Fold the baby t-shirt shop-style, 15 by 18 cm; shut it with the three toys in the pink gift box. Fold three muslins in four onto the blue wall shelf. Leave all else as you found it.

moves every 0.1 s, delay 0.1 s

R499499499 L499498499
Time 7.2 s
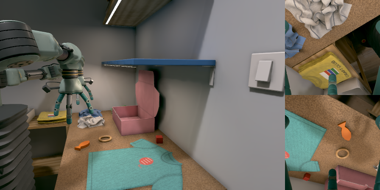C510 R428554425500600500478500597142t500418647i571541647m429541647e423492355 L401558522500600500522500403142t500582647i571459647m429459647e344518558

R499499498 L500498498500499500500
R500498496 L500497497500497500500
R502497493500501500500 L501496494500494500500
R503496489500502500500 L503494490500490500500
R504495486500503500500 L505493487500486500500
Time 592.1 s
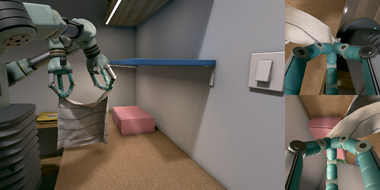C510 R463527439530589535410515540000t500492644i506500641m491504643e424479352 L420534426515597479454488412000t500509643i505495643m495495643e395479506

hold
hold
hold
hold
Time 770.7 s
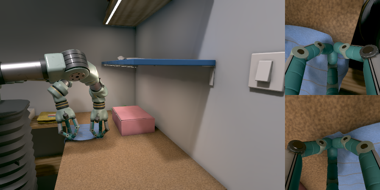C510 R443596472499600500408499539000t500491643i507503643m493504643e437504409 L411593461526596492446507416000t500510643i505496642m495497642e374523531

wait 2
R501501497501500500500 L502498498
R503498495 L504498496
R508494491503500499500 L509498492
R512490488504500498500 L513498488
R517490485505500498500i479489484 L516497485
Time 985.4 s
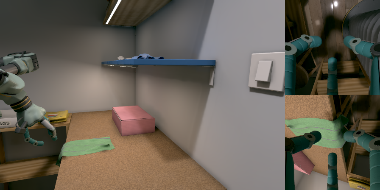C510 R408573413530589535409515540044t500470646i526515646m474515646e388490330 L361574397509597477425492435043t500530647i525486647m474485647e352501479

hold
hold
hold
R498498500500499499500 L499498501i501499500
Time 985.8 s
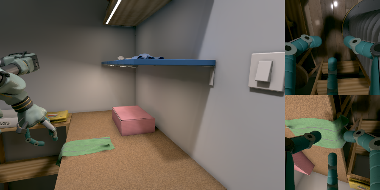C510 R408574413530589535409515540044t500470646i526515646m474515646e388490330 L361574398509597477425492435043t500530647i525486647m474485647e352501479

R499498501500497498500t500499500i501501500m499500500 L500498503499499499500
R498498502499493497500 L502498506499497498500
R498497502498489495500t500498500i502501500m498501500 L502497509499495497500t500501500m499500500
R497497502498486494500t500498500 L503496511498494497500
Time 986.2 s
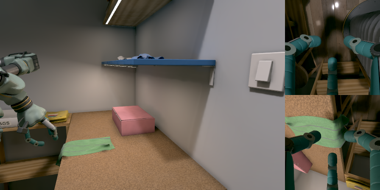C510 R408573414530588536408517534045t500469647i527516647m474515646e388490329 L362574399511597477426492433044t500530647i526485647m474485647e351501481

R497497503498485492500t500497500i502501500m497502500 L503496512498494496500
R497497503498485492500m498501500 L504496513497494496500
R497496503498484492500t500498500i502501500m498501500e499495502 L504496513497493496500i501500500m499499500
R497496503498484492500i502501500e499494501 L504496513497493496500
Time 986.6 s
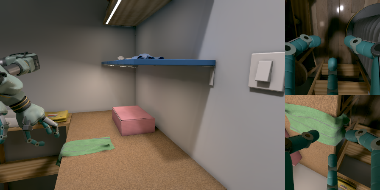C510 R408573415531586540405529512051t500466647i529517647m471517646e387488329 L364572404518595474432493427045t500531647i526485647m473485647e348501487

R497496503498484491500t500498500i503501500m498501500e499495502 L504496513497493496500
R497497503498485491500t500498500i502501500m498501500 L504496513497494496500
R497497503498485491500t500497500i502501500m497502500 L505496513497494496500t500501500i501499500
R497496503498485491500m498501500e500502498 L505496513497494496500
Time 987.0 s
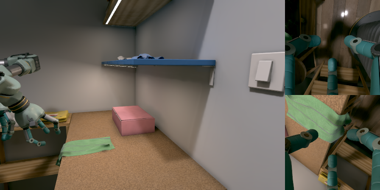C510 R407572416532584544408538494055t500464647i531518647m469518646e387486329 L366571408525593473438494422046t500531647i527485647m473484647e346502492

R497496503498485491500t500498500i502501500m498501500e501506496 L505496512497493497500
R497496502498485490500i502501500e501507496 L504496512497493497500
R497496502498485490500t500498500i502502500m498501500e501507496 L504496512497494496500t500501500
R497497502497485490500t500498500i502501500e501508496 L504497513497494496500
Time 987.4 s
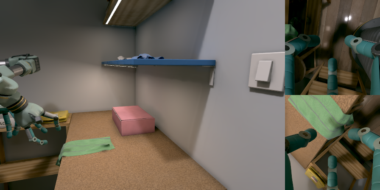C510 R406570417533581548416549475060t500462647i533519647m467519647e387487328 L369570413531591471445493417047t500532647i528484647m473484647e343503497

R497497503497485490500t500497500i502502500m497502500 L504496513496494496500
R497497503498485490500i502501500m498501500e501507497 L504496513496494497500
R497496503498485490500t500497500i502501500m498501500 L505496513496494496500i501500500m499499500
R497496503498486490500t500498500i502501500e501506497 L505496512496494496500
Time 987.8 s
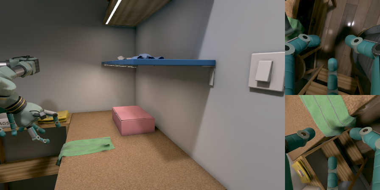C510 R406570418533579552430558458065t500459647i535520647m465520646e387489326 L371569418538588470451491413048t500532647i528484647m473484647e339505503

R497497502497486489500t500498500i502501500m498501500e501508497 L504496512496494496500
R497497502497486489500i502501500m498501500 L504496512496494497500
R497497502497486489500t500498500i503501500m497502500e501510496 L505496512496494497500t500501500i500499500m499500500
R497496503498486489500t500498500i502501500 L505496512496494497500
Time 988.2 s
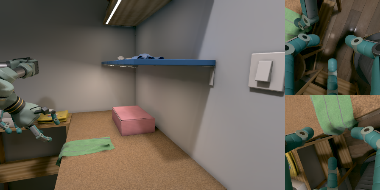C510 R405569419534576555448564444069t500457647i537521647m463521646e387491324 L373568423544584468458488410049t500532647i529484647m472484647e335507509

R497497503498487489500t500497500i503502500m497502500 L504496512495494496500
R497497503498487488500i502501500m498501500e501509497 L504496513495494496500
R497497503497487488500t500497500i502502500m498501500e501511495 L504496513495494496500t500501500i501500500
R498497502497487488500e501512494 L505496512495494497500
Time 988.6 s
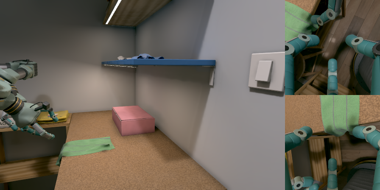C510 R404568420535573559469569434075t500454646i540523647m460523646e387493323 L376566428551580467464484408050t500533647i528483647m471484647e330510514

R498496502497487488500t500498500i502501500m498501500e500510495 L505497512495495497500
R497496502497487488500i502501500e500506498 L505496512495495496500
R497497502497487488500t500498500i503501500m497502500e500507498 L504497513495495496500m499499500
R497496503498487488500t500498500i502501500m498501500e500507498 L504495512495494497500
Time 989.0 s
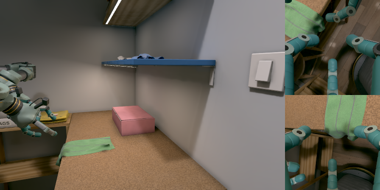C510 R404567421536570562493569428080t500452646i541524647m459524646e387497321 L378566432556575465470480407051t500534647i529483647m471484647e324514518

R497497503498487487500t500497500i502501500m497501500e501511496 L504496512495494497500
R497497502497488487500i502501500m498501500e501511495 L505496511495495497500
R498495502497488487500t500497500i502501500m498501500e500512497 L505496512495495496500t500501500i501499500
R498498502497488487500i502501500e500511495 L505497512494495497500
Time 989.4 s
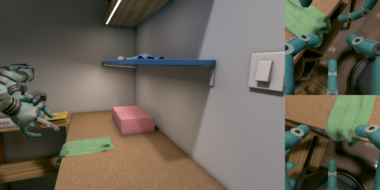C510 R403566423536566566516565426085t500449646i544525647m456525646e387500319 L380564437562570465476474406052t500534647i529483647m470483647e319516522

R497497503497488487500t500497500i502501500m498502500e500511495 L505496512494495497500
R497496503497488487500i502501500e500511497 L505495512494495497500
R497497502497489487500t500498500i503502500m497502500e500511496 L504497512494495496500t500501500i501500500m499499500
R497497502497489486500m498501500e500511496 L505496512494496496500
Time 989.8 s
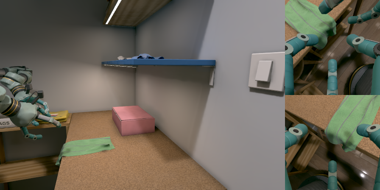C510 R403565424536563569539557428090t500446646i546526647m454527646e387504317 L383563442567565464481468407054t500535647i530482647m470483647e313520526

R497496502497489486500t500498500m498501500e499512497 L505496512494496497500
R497497502497490487500e500513497 L504497511495496497500
R498497502498491489500i501501500 L503498509496496498500
R499495501499494492500e500507498 L503495506497497498500
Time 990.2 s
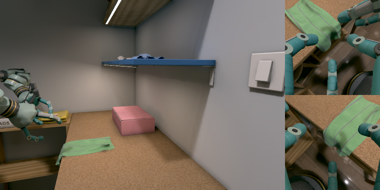C510 R402564425537559572558546432094t500445646i547527647m452528646e387509316 L385562446571560463485461409055t500536647i531482647m469482647e308524528

R499500500499496495500m499500500e500508498 L501499504498499499500
hold
L500497500499500499500
L499499499
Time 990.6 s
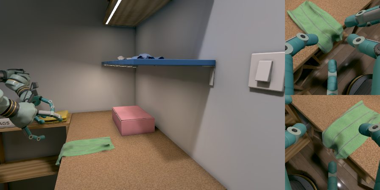C510 R402564425537557573564541435095t500444646i548528647m452528646e387511315 L386561448573558463486459410055t500536647i531482647m469482647e306525529

hold
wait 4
L499498498
hold
hold
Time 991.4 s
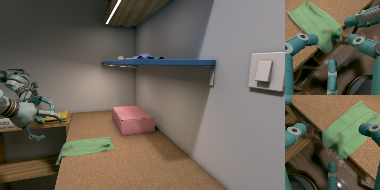C510 R402564425537558573564541435095t500444646i548528647m452528646e387511315 L386562448573557462486459410055t500536647i531482647m469482647e305525529

L499499500
hold
Le502493500
L499499499e505486499
Le506481499
